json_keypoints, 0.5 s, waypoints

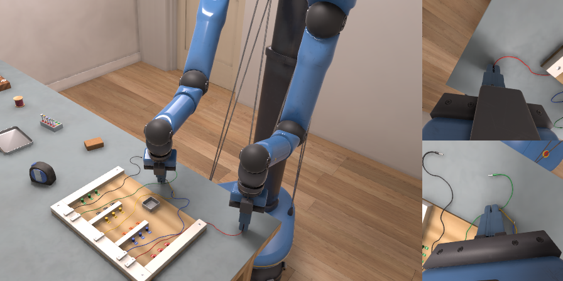R 541 9 28, -19 -19 -96, -69 72 -1, 2. L 501 319 26, 8 5 -100, 50 -87 0, 2. Camera 1115 709 821, -61 -54 -58, -69 72 6
{"right": {"points": [563.5, 31.9, 143.2, 548.5, 0.5, 27.8, 533.1, 16.5, 27.6]}, "left": {"points": [491.3, 312.7, 145.2, 506.6, 309.3, 25.7, 495.6, 328.4, 25.8]}}

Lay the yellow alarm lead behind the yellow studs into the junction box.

{"right": {"points": [541.9, -31.9, 148.6, 526.6, -22.1, 29.6, 530.0, -2.6, 32.4]}, "left": {"points": [458.1, 270.2, 146.7, 475.8, 273.1, 27.6, 459.5, 284.9, 27.2]}}
